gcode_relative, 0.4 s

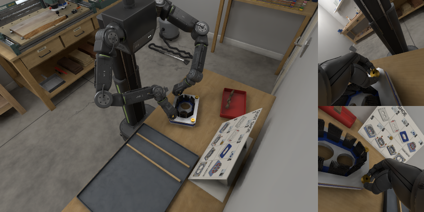R 440 -172 908, 1 0 -100, 100 -7 1, 13, tips 14 26 104, 20 55 106, 6 48 105, -8 36 47, -19 35 43. L 372 11 906, 0 0 -100, 84 54 0, 15, tips 13 -26 104, 20 -56 106, 5 -52 105, -9 -36 47, -18 -35 43. Base. Camera 831 -752 1873, -40 48 -78, 80 59 -5

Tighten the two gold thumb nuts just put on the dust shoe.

T1 G91 G1 X0.0 Y0.0 Z0.0 A0.0 B0.0 C0.0 S0.0
T1 M100 (index) 0.2 -1.8 -0.9
T2 G91 G1 X1.5 Y0.8 Z0.0 A0.0 B0.0 C0.0 S0.0
